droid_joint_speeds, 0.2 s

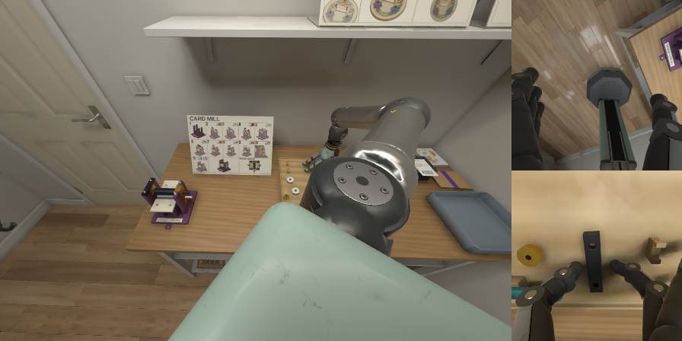R joints 90 101 -126 64 -56 14 18, 178 -789 23, 0 -1 -100, 78 63 -1, 30, tips 0 -25 145, 23 101 131, 0 22 146, -23 100 131. L joints 133 20 -131 83 -73 42 -126, 594 193 372, 0 0 -100, 0 -100 0, 126, tips 0 76 145, 23 -74 147, 0 -74 147, -23 -74 147. Torso joints 816. Base. Head -54 48. Camera 100 -64 701, 39 -54 -74, -81 -59 0

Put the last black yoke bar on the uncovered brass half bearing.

[0.00, 0.00, 0.00, 0.00, 0.00, 0.00, 0.00, 0.75, 0.000, 0.000, 0.000, 0.000, 0.000, 0.000, 0.000, 0.007, 0.002, 0.000, 0.000, 0.000, 0.00, 0.00, 0.00, 0.00, 0.00, 0.00, 0.00, 0.00, 0.000, 0.000, 0.000, 0.000, 0.000, 0.000, 0.000, 0.000, 0.000, 0.000, 0.000, 0.000, 0.000, 0.000, 0.000, 0.00, 0.00, 0.00]
